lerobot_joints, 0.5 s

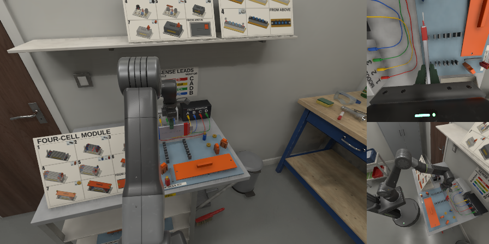R joints 18 50 61 0 69 81, 629 -249 151, 0 0 -100, -99 14 0, 10. Torso joints 523. Base. Camera -86 -35 711, 75 -30 -58, -37 -93 0
{"j1.pos": 17.5, "j2.pos": 49.8, "j3.pos": 60.9, "j4.pos": 0.0, "j5.pos": 69.4, "j6.pos": 80.8, "grip.pos": 9, "t1.pos": 523.2, "forward.pos": 0.0, "left.pos": 0.0, "turn_left.pos": 0.0}

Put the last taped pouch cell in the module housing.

{"j1.pos": 7.2, "j2.pos": 45.6, "j3.pos": 58.7, "j4.pos": -0.1, "j5.pos": 75.7, "j6.pos": 91.6, "grip.pos": 0, "t1.pos": 523.3, "forward.pos": 0.0, "left.pos": -0.1, "turn_left.pos": 0.0}
